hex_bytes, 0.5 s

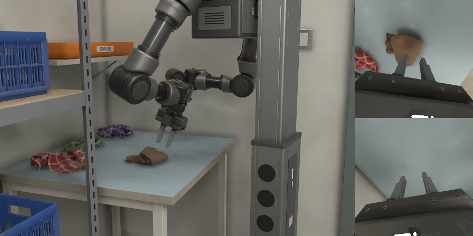R -45 354 1813, -16 98 7, -38 0 -93, 42. L -55 371 1519, -33 94 11, 82 34 -47, 32. Base. Camera 1236, 0 18 98, 100 1 0

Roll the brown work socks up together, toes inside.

8008008008008008009D47AF82C97A98485389C918800800800
